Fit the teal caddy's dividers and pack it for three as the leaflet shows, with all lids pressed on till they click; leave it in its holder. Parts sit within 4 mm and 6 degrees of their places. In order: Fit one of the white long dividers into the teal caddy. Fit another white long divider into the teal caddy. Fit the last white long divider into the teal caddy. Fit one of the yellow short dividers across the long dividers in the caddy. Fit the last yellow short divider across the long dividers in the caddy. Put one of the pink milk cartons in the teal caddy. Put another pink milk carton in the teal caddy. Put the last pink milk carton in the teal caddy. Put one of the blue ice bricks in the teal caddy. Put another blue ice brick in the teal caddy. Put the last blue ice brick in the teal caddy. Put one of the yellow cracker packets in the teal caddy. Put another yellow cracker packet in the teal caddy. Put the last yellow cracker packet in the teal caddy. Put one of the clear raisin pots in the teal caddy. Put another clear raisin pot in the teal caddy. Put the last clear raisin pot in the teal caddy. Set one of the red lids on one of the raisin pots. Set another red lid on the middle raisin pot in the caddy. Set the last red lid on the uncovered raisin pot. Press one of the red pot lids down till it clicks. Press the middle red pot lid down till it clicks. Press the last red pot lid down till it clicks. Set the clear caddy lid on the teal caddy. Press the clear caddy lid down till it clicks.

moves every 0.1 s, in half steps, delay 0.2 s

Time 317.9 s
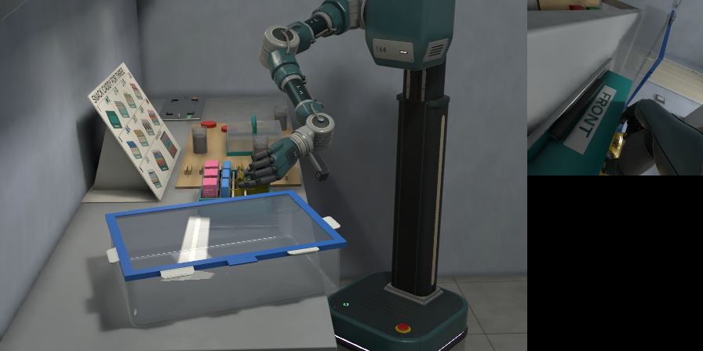C520 R487644648406533501500503400033t515514624i515580625m506544574r490541566l479539559e510584740

hold
hold
R517478500t500498500i500502500
R532456504
R540434520503500500500e482452507
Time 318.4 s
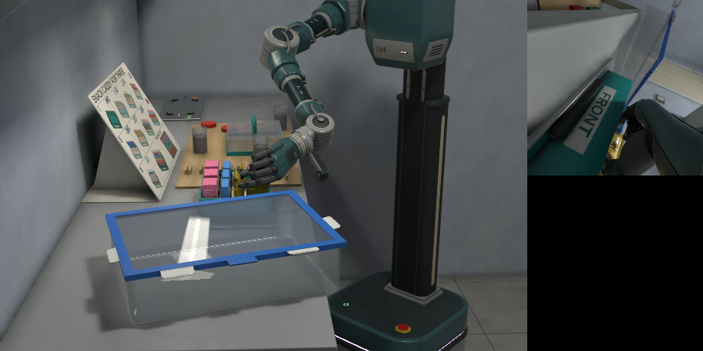C520 R488643648406533501500503400034t515513624i515580625m506544574r490541566l479539559e510584740

R537428540507498498500e468438519
R513440570511494498500e448440543
R488462593515494496500e435448564
R470476607518494496500e430454580
R467480608518492496500
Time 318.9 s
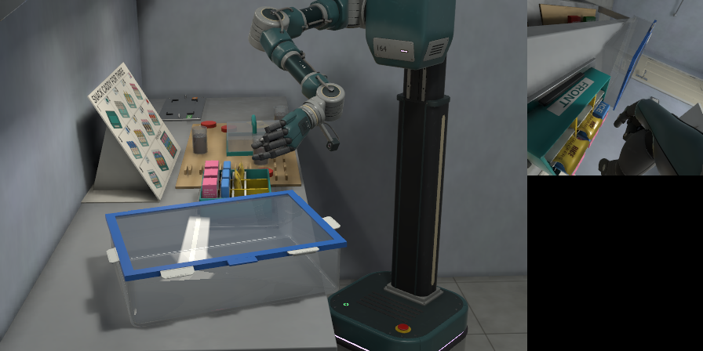C520 R494628661406535499505510401036t515512624i515582625m506544574r490541566l479539559e500570748

R467480608518492496500
R470486607519492494500e452458594
R470484607519492494500
R470482607519490494500
R473486610520486493500
